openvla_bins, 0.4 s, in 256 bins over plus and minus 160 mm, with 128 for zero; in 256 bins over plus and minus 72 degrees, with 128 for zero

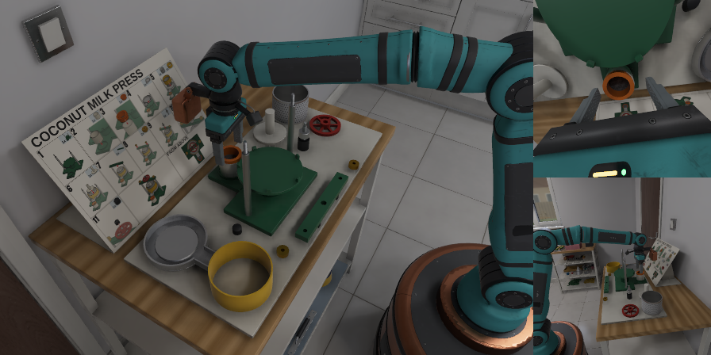R -91 -70 1016, 0 70 72, -43 64 -63, 80. Camera 792, 0 -69 -72

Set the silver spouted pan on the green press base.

116 151 98 128 92 90 185
